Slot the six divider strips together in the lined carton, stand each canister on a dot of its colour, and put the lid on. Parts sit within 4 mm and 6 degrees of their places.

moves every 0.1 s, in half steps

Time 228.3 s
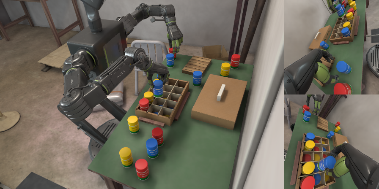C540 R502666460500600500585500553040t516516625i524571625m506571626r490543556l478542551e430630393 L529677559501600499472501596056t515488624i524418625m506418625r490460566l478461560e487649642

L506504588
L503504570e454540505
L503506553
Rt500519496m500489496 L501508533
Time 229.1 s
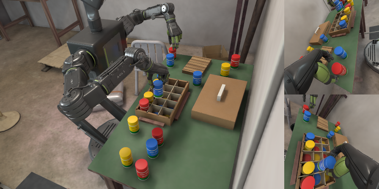C540 R502666460500600500585500553040t515516624i524570625m506571625r490543556l478542551e430630393 L530680574501600500472500596056t515488624i524418625m506418625r490460566l478461560e474659643

hold
L499498498500500500500
hold
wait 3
R499498496 L497498497
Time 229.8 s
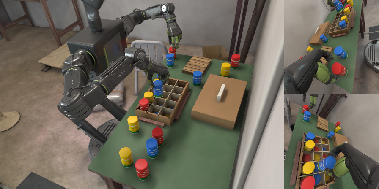C540 R502666460500600500585500553040t515516624i524570625m506571625r490543556l478542551e430630393 L530680574501600500472500596056t515488624i524418625m506418625r490460566l478461560e474659643

R498500494
L499498496
R498498499
hold
L498500501t500502500i500498500m500498500
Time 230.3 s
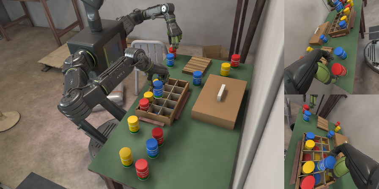C540 R502666460500600500585500553040t515516624i524570625m506571625r490543556l478542551e430630392 L530680573501600500472500596056t515488624i524418625m506418625r490460566l478461560e474658643

R498500501499500496500 L498510501
R498508501498500494500 L498520501
R498524499 L498526501
R499536498 L499526498
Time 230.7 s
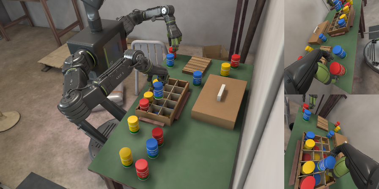C540 R502669460502600499585499553040t515516624i524570625m506571625r490543556l478542551e429632392 L530684574501600500472500596059t515490624i524416625m506416625r490460566l478461560e472659644

R499546498 L499522498e492508500
R499550498 L499514498e496510499
R500550500 L499506498
R500544500
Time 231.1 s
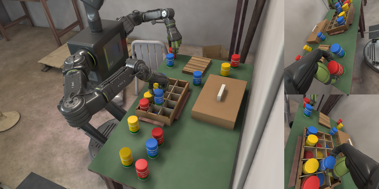C540 R502679460502600499585499553040t515516624i524570625m506571625r490543556l478542551e428637392 L530688573501600500472500596059t515490624i524416625m506416625r490460566l478461560e471660643

R498538499
R498528499 L498500501
R499518498
R499510498
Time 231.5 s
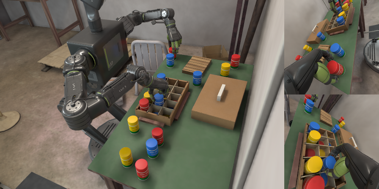C540 R502686460502600499585498553040t515516624i524570625m506571625r490543556l478542551e428641392 L530688574501600500472500596059t515490624i524416625m506416625r490460566l478461560e471660643

L499498498
hold
hold
R499500498t501514498i499494499m500492497 Lt500495500i500505500m500505500
Rt500505500i500498500m500497499
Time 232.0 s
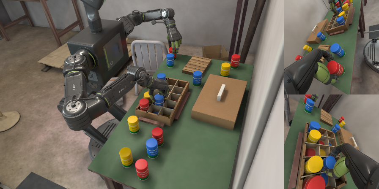C540 R502687460502600499585498553040t515516624i524570625m506571625r490543556l478542551e428641392 L530688574501600500472500596058t515490624i524417625m506417625r490460566l478461560e471660643

Rt500499500i500501500m500501500 Lt500495500i500505500
Rt500497500i500503500m500503500 Lt500496500i500505500m500505500
Rt500495500i500505500m500505500 Lt500496500i500505500m500505500
Rt500493500i500511500m500511500r500498504l500498504 Lt500496500i500505500
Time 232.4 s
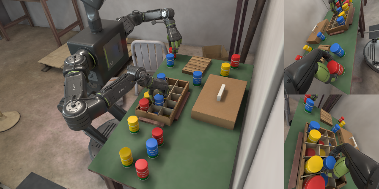C540 R502687460502600499585498553048t515512624i524575625m506575625r490543556l478542551e428641392 L530688574501600500472500596044t515484624i524425625m506424625r490460566l478461560e471660643

Rt500497500i500508500m500509500l500499503 Lt500501500i500505500m500505500
Rt500501500m500505500r500498507l501498506 Li499500500m500505500
Rr500500504l501499503 Lt500499500i499501500m501500500
Rr500500503l500500502 Lt501490499i499502500m500500499r500500499l501500499
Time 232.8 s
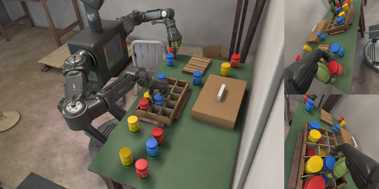C540 R502687460502600499585498553056t515511625i524581625m506582625r490541562l479539556e428641392 L530688573501600500472500596044t515485625i523426625m506427625r490460566l478461560e471660643

Rr500500502l500500502 Lt501482498i500507499m500503499r500500497l501500497
Rr500500502 Lt501481496i500509498m500507498
R499496498r500500502 L499496498t501483497i499510498m500508498r500500497
R499486498r500500502l500500502 L499486498t501482497i499511498m500510498r500500497l501499497
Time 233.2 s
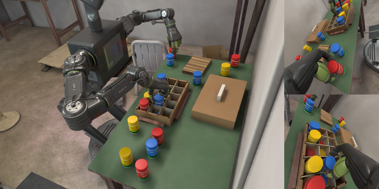C540 R502687460502600499585498553056t515511625i524581625m506582625r490541564l478539558e428641392 L530688574501600500472500596040t515481624i524426625m506426625r490460563l479461557e471660643

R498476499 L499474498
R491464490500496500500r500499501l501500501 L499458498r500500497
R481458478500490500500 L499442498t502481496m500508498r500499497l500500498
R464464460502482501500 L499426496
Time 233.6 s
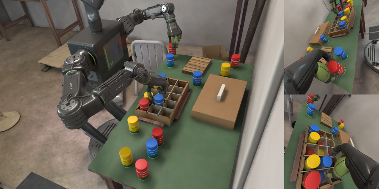C540 R499679457502600499582499557056t515511625i524582625m506582625r490540566l479539559e425638391 L530678574501600500472500596040t515482625i524427625m506427625r490459559l479460554e474658644

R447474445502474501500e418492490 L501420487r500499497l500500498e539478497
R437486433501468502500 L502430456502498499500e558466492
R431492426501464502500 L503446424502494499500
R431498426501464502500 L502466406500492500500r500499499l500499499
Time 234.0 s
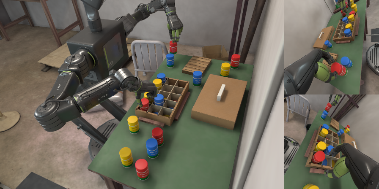C540 R485676442502600500566498575056t515511625i524582625m506582625r490540566l479539559e406638390 L530664562501600501470500595022t516470623i523434624m506432624r490459557l479460552e486650642

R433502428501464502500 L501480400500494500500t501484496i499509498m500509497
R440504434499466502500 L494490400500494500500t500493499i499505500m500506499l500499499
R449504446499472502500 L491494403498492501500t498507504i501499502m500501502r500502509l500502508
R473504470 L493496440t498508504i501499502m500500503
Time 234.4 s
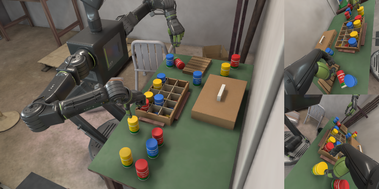C540 R473677429501600501548499588056t515511625i524582625m506582625r490540566l479539559e392639392 L529662541501600501465499594012t516465623i523438625m506437624r490460561l478461555e501634635

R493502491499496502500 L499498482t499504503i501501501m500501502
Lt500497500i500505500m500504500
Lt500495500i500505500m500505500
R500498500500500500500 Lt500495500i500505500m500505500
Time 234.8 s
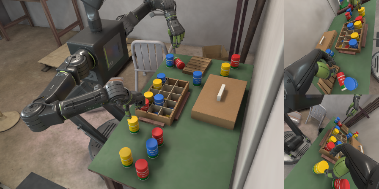C540 R473677429500600500547500588056t515511625i524582625m506582625r490540566l479539559e392639392 L529662540501600500465500594010t515465624i524441625m506440625r490460566l478461560e503633634

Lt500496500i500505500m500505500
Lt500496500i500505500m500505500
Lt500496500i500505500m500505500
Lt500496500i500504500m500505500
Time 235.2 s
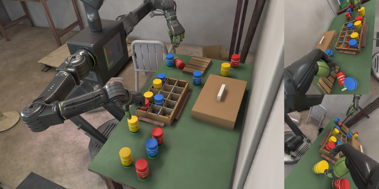C540 R473677429500600500547500588056t515511625i524582625m506582625r490540566l479539559e392639392 L529662540501600500465500594000t515460624i524447626m506447625r490460566l478461560e503633634

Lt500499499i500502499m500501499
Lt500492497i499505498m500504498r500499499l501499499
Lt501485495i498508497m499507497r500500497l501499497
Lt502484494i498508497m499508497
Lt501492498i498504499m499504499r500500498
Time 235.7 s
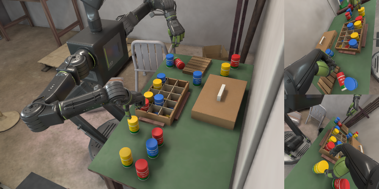C540 R473677429500600500547500588056t515511625i524582625m506582625r490540566l479539559e392639392 L529662540501600500465500594000t515457624i524450625m506450625r490460564l479461558e502633634

L500500500500502500500t500499499i500499500m500498500
L502502501499506502500t500515502i502485502m501483502r500500501l500500501
L502504501499512504500t500530501i502473501m501471501r500500502l500500502
L505506503497516505500t500532501i500473500m500470500
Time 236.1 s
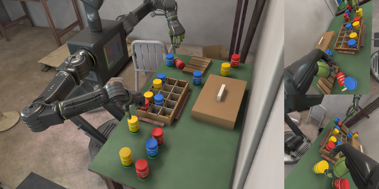C540 R473677429500600500547500588056t515511625i524582625m506582625r490540566l479539559e392639392 L529663541499600500469500595017t515468625i526437627m507435626r490460564l479461558e503633634

L505508503498522507500i499482499m500480499r500500502l500500502
L507512504498526509500i498489499
L507514504499530511500
L509516504499534511500
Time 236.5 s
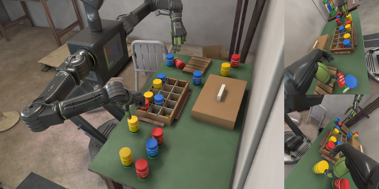C540 R473677429500600500547500588056t515511625i524582625m506582625r490540566l479539559e392639392 L530665541492600499489500599059t515490625i524417626m506416625r490460566l479461560e504633633

L509516504499534511500
L508516506501534512500
L507514504501534512500
L509516504501536510500
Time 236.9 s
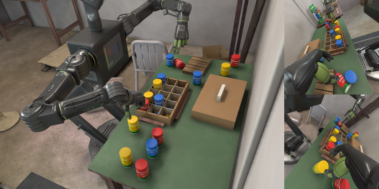C540 R473677429500600500547500588056t515511625i524582625m506582625r490540566l479539559e392639392 L532669542484599503515500599060t515491625i524416626m507416625r490460566l479461560e510631628

L509516504503536510500
L507516504503534512500e532480466
L507516502505534511500e535482461
L507514502505534509500
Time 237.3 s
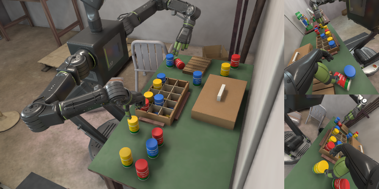C540 R473677429500600500547500588056t515511625i524582625m506582625r490540566l479539559e392639392 L534673543477597510541500591060t515491625i524416626m507416625r490460566l479461560e517628621

L507514502505534509500
L507516504507534510500
L505516503509536510500
L505516503509536508500
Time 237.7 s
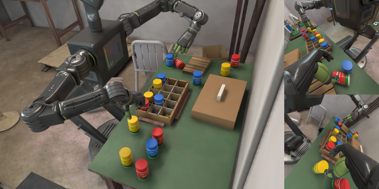C540 R473677429500600500547500588056t515511625i524582625m506582625r490540566l479539559e392639392 L535676544474594522564500577060t515491625i524416626m507416625r490460566l479461560e524627611

L505516503509534508500
L505518503509534508500e527498451
L505518503510534505500e525496449
L505518503510534505500e523500450
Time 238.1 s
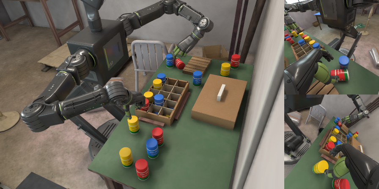C540 R473677429500600500547500588056t515511625i524582625m506582625r490540566l479539559e392639392 L537680545476591535582500558060t515491625i524416626m507416625r490460566l479461560e530627600

L503518503510532505500e518502455
L503516503507528504500
L501516504507522502500
L501514502504516501500
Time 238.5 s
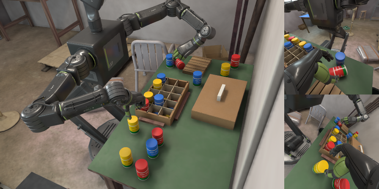C540 R473677429500600500547500588056t515511625i524582625m506582625r490540566l479539559e392639392 L538684546481587545592500539060t515491625i524416626m507416625r490460566l479461560e534628592

L499514502502510501500
L499512502
L498508501
L500502500
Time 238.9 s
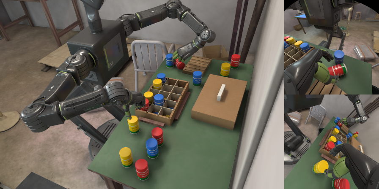C540 R473677429500600500547500588056t515511625i524582625m506582625r490540566l479539559e392639392 L538687546483587547594500535060t515491625i524416626m507416625r490460566l479461560e535629590

hold
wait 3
L499498502
L499498504
hold
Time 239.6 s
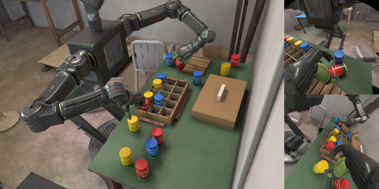C540 R473677429500600500547500588056t515511625i524582625m506582625r490540566l479539559e392639392 L538687546483587547594500535060t515491625i524416626m507416625r490460566l479461560e534629590

hold
L499512502
L497526503499502498500
L497534503
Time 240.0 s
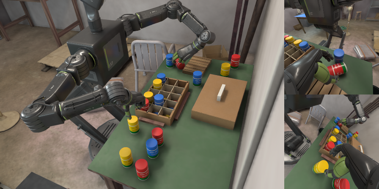C540 R473677429500600500547500588056t515511625i524582625m506582625r490540566l479539559e392639392 L538690546483587547594500534060t515491625i524416626m507416625r490460566l479461560e535631590

L497534503500502500500
L499532502
L499524502
L499516502e501500496
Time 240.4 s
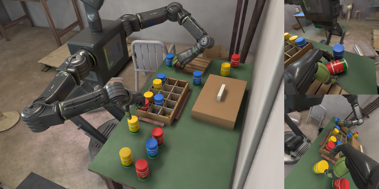C540 R473677429500600500547500588056t515511625i524582625m506582625r490540566l479539559e392639392 L538697547484587547594500534060t515491625i524416626m507416625r490460566l479461560e535634589

L498508501
L498502501
hold
hold
hold
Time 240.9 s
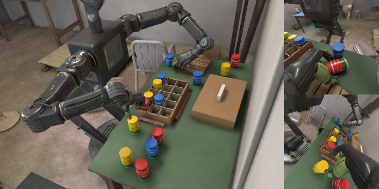C540 R473677429500600500547500588056t515511625i524582625m506582625r490540566l479539559e392640392 L538699547484587547594500534060t515491625i524416626m507416625r490460566l479461560e535634589

Lt500495500i500504500m500505500
hold
Lt500495500i500505500m500505500
Lt500496500i500505500m500505500
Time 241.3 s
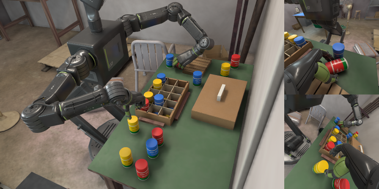C540 R473677429500600500547500588056t515511625i524582625m506582625r490540566l479539559e392640392 L538699547484587547594500534050t515486625i524421626m506421626r490460566l479461560e535634589

Lt500496500i500505500m500505500
Lt500496500i500506500m500505500
Lt500496500i500506500m500505500
Lt500500499i500501500m500501500
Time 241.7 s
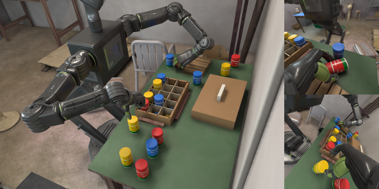C540 R473677429500600500547500588056t515511625i524582625m506582625r490540566l479539559e392640392 L538699547484587547594500534044t515484625i524425626m506425626r490460566l479461560e535634589

Lt500493499i500503499m500503499l500500499
Lt501485497i499505498m500505498r500500497l500500497
Lt501481496i499508498m500508497l501500497
Lt502482497
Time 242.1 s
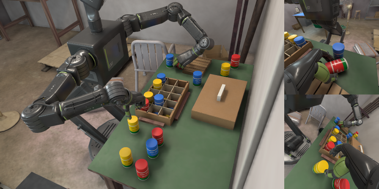C540 R473677429500600500547500588056t515511625i524582625m506582625r490540566l479539559e392640392 L538699547484587547594500534041t515482624i523426625m507426625r491460563l479461557e535634589

L501496502i499509499m499509498r500500497l501499498
L501490502t502483497l500500498
L502484501r500500497l500500498
L505476503r500500497l500500498
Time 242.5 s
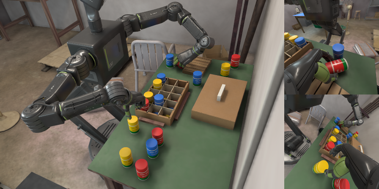C540 R473677429500600500547500588056t515511625i524582625m506582625r490540566l479539559e392640392 L539697547484587547594500534041t515482624i523426625m506426625r491460560l479460555e535633589

L507470504
L505464503r499499497l500499498
L502456501
L501446502
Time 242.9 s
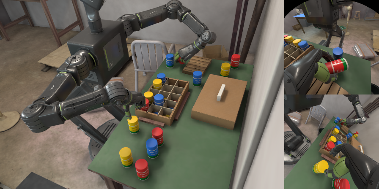C540 R473677429500600500547500588056t515511625i524582625m506582625r490540566l479539559e392640392 L540688547484587547594499534041t515482624i523426625m506426625r490459557l478459552e535631590

L498434501498500501500r500499499l500499498e494472508
L498420499e491462507
L496430495489500497500
L493458490476500490500r500498499
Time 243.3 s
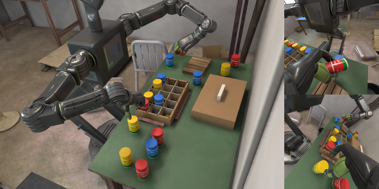C540 R473677429500600500547500588056t515511625i524582625m506582625r490540566l479539559e392639392 L540674546486590541594500534041t515482624i523426625m506426625r490459556l478458551e533624592

L490478488468500488500
L490486486465500487500
L492490486465500487500
L492492486465500487500
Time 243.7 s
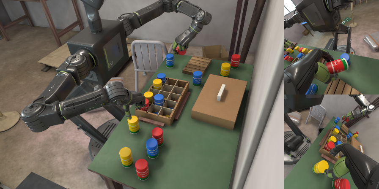C540 R473677429500600500547500588056t515511625i524582625m506582625r490540566l479539559e392639392 L538672542494598519594499533041t515482624i523426625m506426625r490457556l478458551e529624601

L489494484465498487500
L490496486466500489500
L490496486466500489500e478510540
L490496486465500487500e474508541
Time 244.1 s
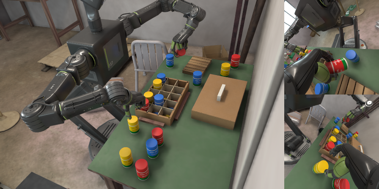C540 R473677429500600500547500588056t515511625i524582625m506582625r490540566l479539559e392639392 L536672537504599489594500534041t515482624i523426625m506426625r490457556l478458551e525627610

L490498486465500487500
L490498486465500487500
L489500484465500487500t500483497
L489502484465500487500
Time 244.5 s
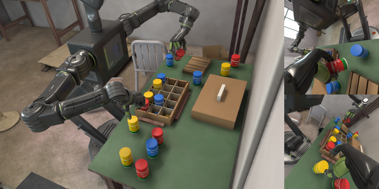C540 R473677429500600500547500588056t515511625i524582625m506582625r490540566l479539559e392639392 L535672533514592463594499534041t515482624i523426625m506426625r490457556l478458551e519631619

L490504486465500487500
L492504486463500488500
L491508484465500487500
L489512484465500487500
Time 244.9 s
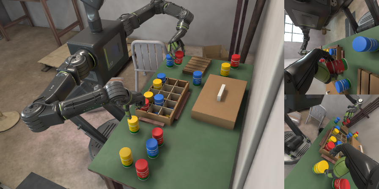C540 R473677429500600500547500588056t515511625i524582625m506582625r490540566l479539559e392639392 L533673528522577441594499534041t515482624i523426625m506427625r490457556l478458551e512635626

L489518484465500487500
L492524486465500487500
L492530486468500488500
L492538486472500489500
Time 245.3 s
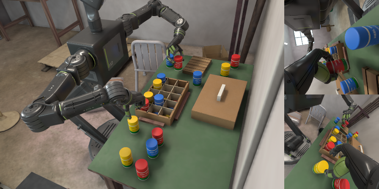C540 R473677429500600500547500588056t515511625i524582625m506582625r490540566l479539559e392639392 L532678524528557423594500535041t515482624i523426625m506427625r490457556l478458551e507640631

L493542490479500491500
L496544495488500495500
L499534498495502497500
L498520501
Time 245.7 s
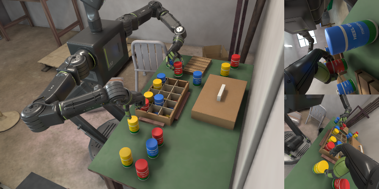C540 R473677429500600500547500588056t515511625i524582625m506582625r490540566l479539559e392639392 L531687522530550418594499534041t515482624i523426625m506427625r490457556l478458551e506642631

L498510501500500500500
hold
hold
L500498500
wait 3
L500500500502500501500
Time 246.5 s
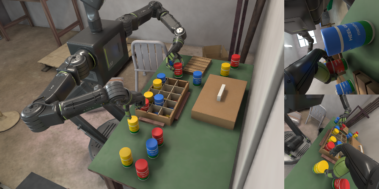C540 R473677429500600500547500588056t515511625i524582625m506582625r490540566l479539559e392639392 L531688522530550419594500534041t515482624i523426625m506427625r490457556l478458551e507642631

L499502498507500504500
L499504498510500505500
L499506498510500505500
L499508498507500502500
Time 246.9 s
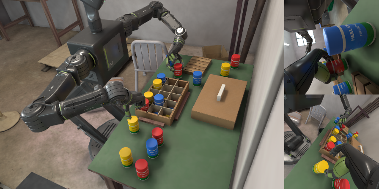C540 R473677429500600500547500588056t515511625i524582625m506582625r490540566l479539559e392639392 L531689522528555421594501534041t515482624i523426625m506427625r490457556l478458551e509642630

L498508501e507494496
hold
L500500500
hold
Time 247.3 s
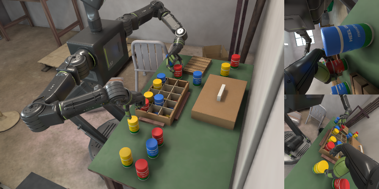C540 R473677429500600500547500588056t515511625i524582625m506582625r490540566l479539559e392639392 L531691522528557423594500534041t515482624i523426625m506427625r490457556l478458551e509641629

Lt499483497i499509498m501508497
hold
hold
Lt500491499i500504499m500504499
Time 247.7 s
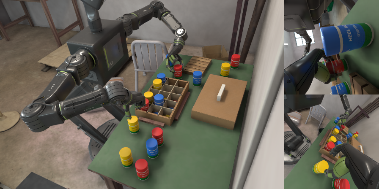C540 R473677429500600500547500588056t515511625i524582625m506582625r490540566l479539559e392639392 L531691522528557423594500534041t514482624i523427625m507427625r490457556l478458551e509641629

Lt501500500i500499500m499500500
Lt501502500i500497500m499498500
Lt501504500i500495500m499496500
Lt500509500i500489500m500489500r500501502l500501501
